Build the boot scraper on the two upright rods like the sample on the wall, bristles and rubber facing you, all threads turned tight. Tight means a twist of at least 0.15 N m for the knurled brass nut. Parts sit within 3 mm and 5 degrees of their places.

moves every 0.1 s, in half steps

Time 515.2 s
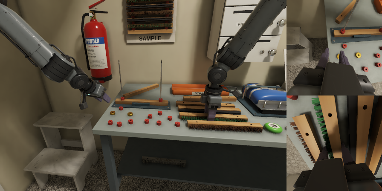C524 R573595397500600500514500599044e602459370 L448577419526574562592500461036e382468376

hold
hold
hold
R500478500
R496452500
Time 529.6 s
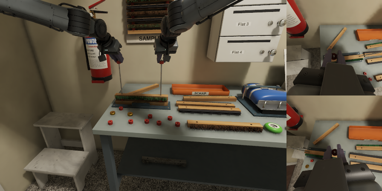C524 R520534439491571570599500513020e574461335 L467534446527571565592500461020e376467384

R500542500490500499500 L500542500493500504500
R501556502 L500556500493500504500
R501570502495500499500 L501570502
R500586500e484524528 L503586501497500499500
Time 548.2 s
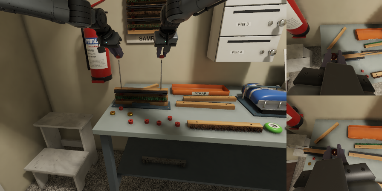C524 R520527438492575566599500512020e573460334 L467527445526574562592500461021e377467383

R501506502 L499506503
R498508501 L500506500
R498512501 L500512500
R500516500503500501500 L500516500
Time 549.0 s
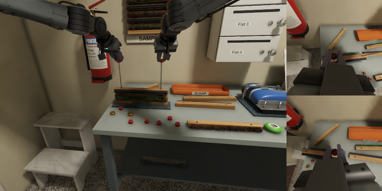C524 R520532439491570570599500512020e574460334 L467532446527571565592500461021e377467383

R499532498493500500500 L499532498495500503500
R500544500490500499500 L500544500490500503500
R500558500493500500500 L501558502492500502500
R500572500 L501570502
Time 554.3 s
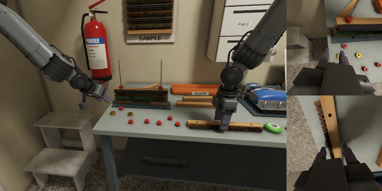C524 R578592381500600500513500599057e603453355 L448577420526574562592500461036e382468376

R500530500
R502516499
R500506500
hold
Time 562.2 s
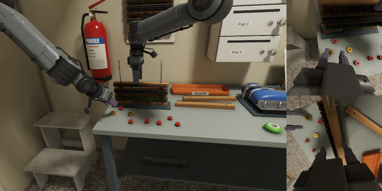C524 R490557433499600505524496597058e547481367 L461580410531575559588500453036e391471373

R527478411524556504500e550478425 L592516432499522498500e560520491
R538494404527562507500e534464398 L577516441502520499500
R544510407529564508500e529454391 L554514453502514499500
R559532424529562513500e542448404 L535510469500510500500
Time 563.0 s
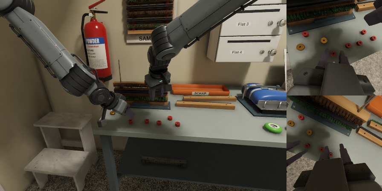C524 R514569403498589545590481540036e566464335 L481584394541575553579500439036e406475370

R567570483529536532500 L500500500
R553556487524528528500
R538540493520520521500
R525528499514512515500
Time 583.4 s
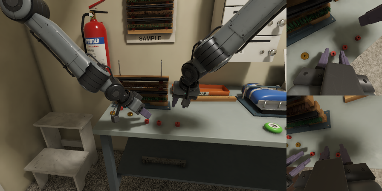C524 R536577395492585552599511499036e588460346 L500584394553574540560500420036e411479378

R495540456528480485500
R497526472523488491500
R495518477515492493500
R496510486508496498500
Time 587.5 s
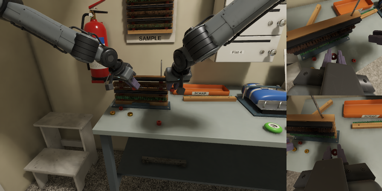C524 R529556411492575566599500512021e590459346 L487556418544574550575500434020e389474382

R479402562 L456404567502478503500
R479404565 L453406569501476502500e464482503
R475410571 L449410571500474500500e471484506
R477418573 L446416573500474500500e475486506
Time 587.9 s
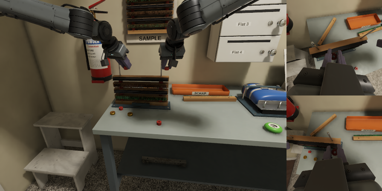C524 R524535426492575566599501512021e594457349 L477535433534575557585501448020e381469383

R477428570502500499500 L448428569500476500500e478488506
R482444558 L455444558502480499500e484492508
R487464543 L466462544502484499500
R493488523 L479486527
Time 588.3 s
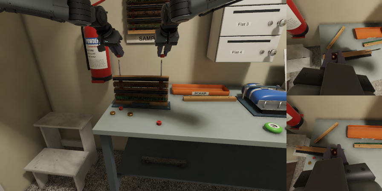C524 R521525437492575566599500512021e591462352 L468525444526575561592500460020e377467385

R496504512 L489506513500496500500
R499510505 L496512505
R501508502 L501508502
hold
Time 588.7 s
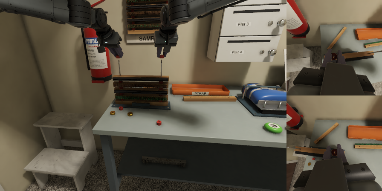C524 R520526438492574566599500512021e590463353 L467526445526575562592500461020e376467385

hold
R500502500
hold
hold
R498500501 L501502502
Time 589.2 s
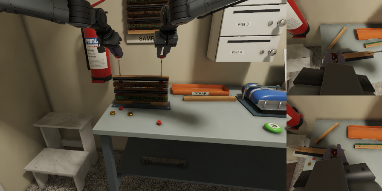C524 R520527438492574566599500512021e590463353 L467526445526575561592500461020e376467386

R499502503 L501504502
R499506503 L499506503
R501510502 L501508502
R500512500e503502510 L500512500
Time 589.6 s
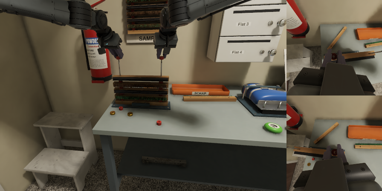C524 R520528439492574566599500512021e590463353 L467528446526575562592500461020e376467386

R500516500 L500516500502500499500
R501516497505500501500 L499516498505500497500
R500514496510500501500 L498514497509500495500
R501516495507500500500 L499516494
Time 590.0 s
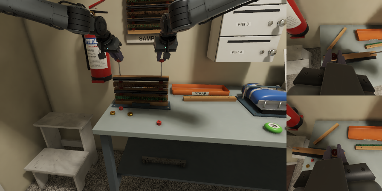C524 R520531439492571570599500512021e590463354 L467531446528571565592500461020e376467386

R501520497 L500520496
R501528497495500499500 L501530497497500502500
R500536500490500499500 L500536500493500504500
R500540500 L500540500493500504500
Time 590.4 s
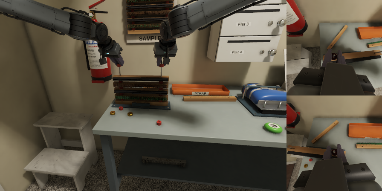C524 R520538439492573567599500512021e589464355 L467538446526573563592500461020e377468386

R498540501496498500500 L500540500494500501500
R498544501 L500544500
R501546502 L500546500
R500536500 L500536500
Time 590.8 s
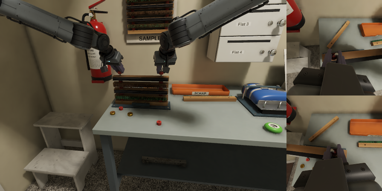C524 R520548439491574566599500513021e587466357 L467548446526574562592500461020e379470387

R500524500500500500515 L500524500500500500516
R500514500 L500514500
hold
hold
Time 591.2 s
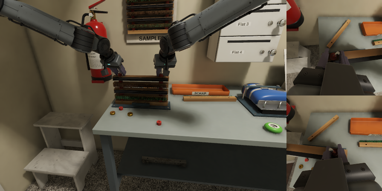C524 R520550439491574566599500513031e586467357 L467550446526574562592500461036e381470387

hold
hold
hold
hold
R503488482 L492490484e490494499
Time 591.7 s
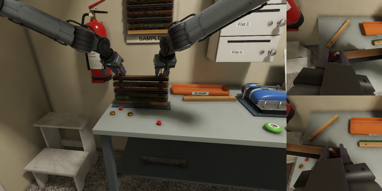C524 R520550439491574566599500513036e586467357 L467550446526574562592500461036e381470387

R509476462499500498521 L484482463
R528466443495498496500 L471486438
R555454441491496496500 L462500422
R586450452486492492500e594422504 L455526415502500499500
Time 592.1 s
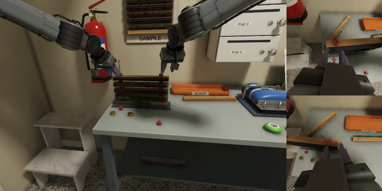C524 R529541427492578562599498515042e594459352 L460549431526574562592500461036e375466382

R605452469481488488500 L453548416
R612456481480482486500 L449556421
R614460484480474486500 L452552426498500501500
R619470491482464485500 L465540442
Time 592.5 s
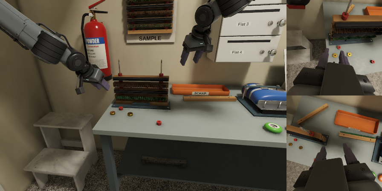C524 R554532422491587548594492532057e618434361 L449560414526574562592500461036e373462376

R623480498481456484500 L477524462e503498493
R622492508482446483500 L487512482
R622506515483436484500
R617528523482432483500
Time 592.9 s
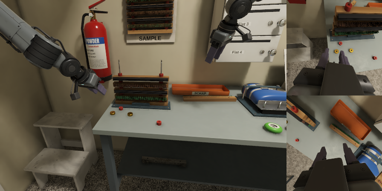C524 R581532424486594532570487570057e629407374 L447562411526574562592500461036e373462375

R608546530481430481500
R589570539479434480500
R575584546478440479500
R557594547478448479500
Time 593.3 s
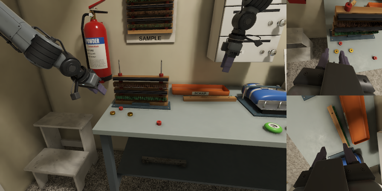C524 R600547433490599511528492596057e626421376 L447562411526574562592500461036e373462375

R543594544480456479500
R525584534485468483500
R514566522493480488500
R508546509496490493500 L502500499
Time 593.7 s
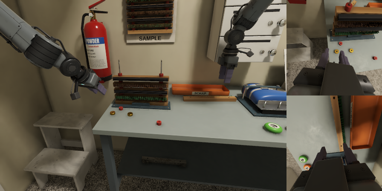C524 R605564439499600500506500600057e617442385 L447562411526574562592500461036e373462375

R504530502
R500516500
R499510498
hold
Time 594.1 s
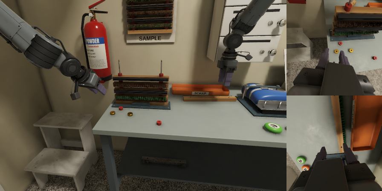C524 R606567439500600500506500600057e615445386 L447562411526574562592500461036e374462375

hold
hold
R491514505
R480530512
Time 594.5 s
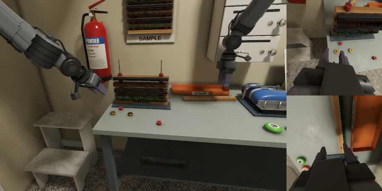C524 R605569440500600500506500600057e614446387 L448562411526574562592500461036e374462375

R466546521
R457556526
R454556528
R456550532
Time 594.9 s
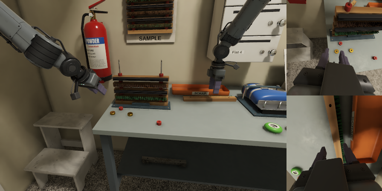C524 R595581446500600500506500600057e606456393 L447562411526574562592500461036e374462375

R464542529
R471534522
R484536512
R493542507
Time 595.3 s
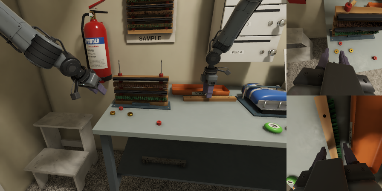C524 R590590450500600500506500600057e597462400 L447562411526574562592500461036e374462375

R497538502
R497530499
R503516501
hold
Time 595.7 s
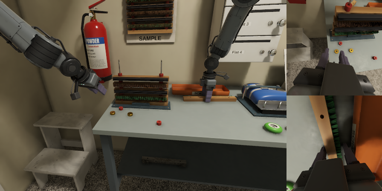C524 R590595450500600500506500600057e591466404 L447562411526574562592500461036e374462375

hold
R501500497500500500472
hold
hold
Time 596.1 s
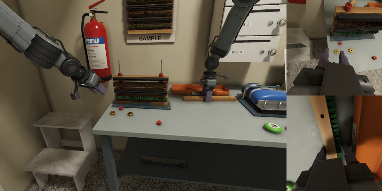C524 R590595450500600500506500600049e591466404 L447562411526574562592500461036e374462375

hold
hold
hold
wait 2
R498480501
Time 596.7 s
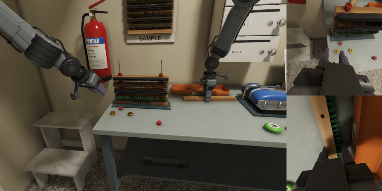C524 R590595450500600500506500600043e591466404 L447562411526574562592500461036e374462375

R496458500502504499500
R483438492503518501500
R461428482504534502500
R437434473508552505500e537478433
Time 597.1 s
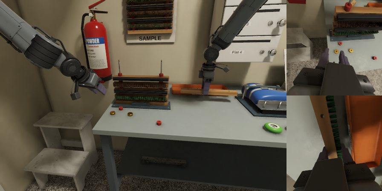C524 R584581448500600503525497597043e601461393 L447562411526574561592500461036e373462375

R420446465510568505500
R414450459511576503500
R414450459512576500500
R417446459512576500500
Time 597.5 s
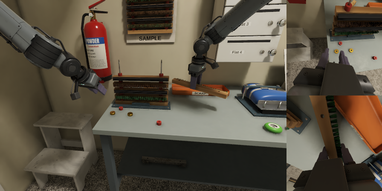C524 R566569439503599511573490568043e603459377 L447562411526574561592500461036e374462375

R420442457510576501500
R425438454507576500500
R427434453506576499500
R430428451504576500500
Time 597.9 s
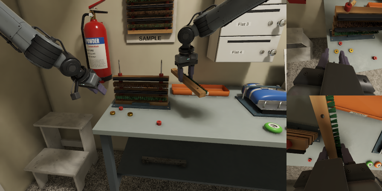C524 R549555429510599513598488515043e597461363 L447562411526574562592500461036e374462375

R434422449503578501500
R438418451502578503500
R438418456502576503500
R436426469500576504500
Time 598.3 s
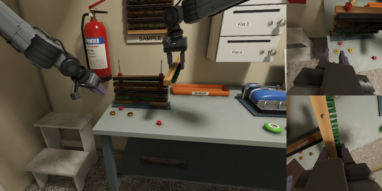C524 R535537418514599507590490457043e592462354 L447562411526574561592500461036e374462375

R434436484501576506500
R426450501501576506500
R424460518500576507500
R420470537499576510500
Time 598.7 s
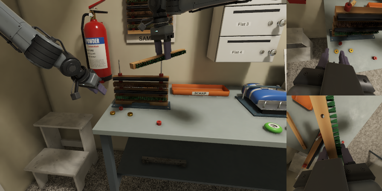C524 R519526420510599500551495414043e584469360 L447562411526574562592500461036e374462375

R417480548502574511500
R417490560505572511500
R424496563505566511500
R438500552503552510500
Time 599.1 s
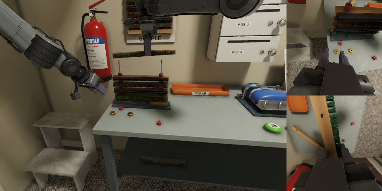C524 R502525433502600499501499400043e567478370 L447562411526574562592500461036e374462375

R456504539503536505500
R476510522502522503500
R489512509501510502500
R497512502
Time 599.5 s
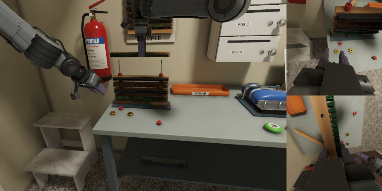C524 R497527437500600499486499401043e561480375 L447562411526574562592500461036e374462375

R498508501
R500502500501500502500
hold
hold
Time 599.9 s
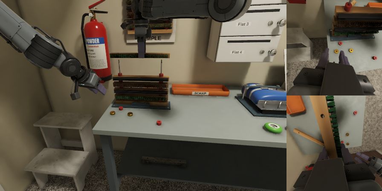C524 R497528437499600500486500401043e561480374 L447562411526574562592500461036e374462375

hold
R501508502
R503516501
R500516500
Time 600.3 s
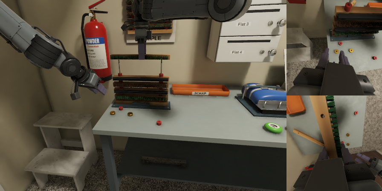C524 R497530437500600500486500401043e561480374 L447562411526574562592500461036e374462375

R500516500
R499514503495500496500
R498510504491500494500
R498510504493500497500
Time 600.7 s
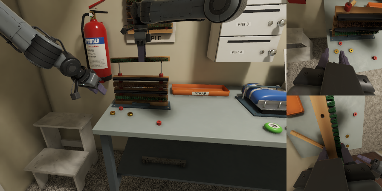C524 R497533437502600495486496401044e558481375 L447562411526574562592500461036e374462375

R499514503
R499514503
R500512504
R500508504
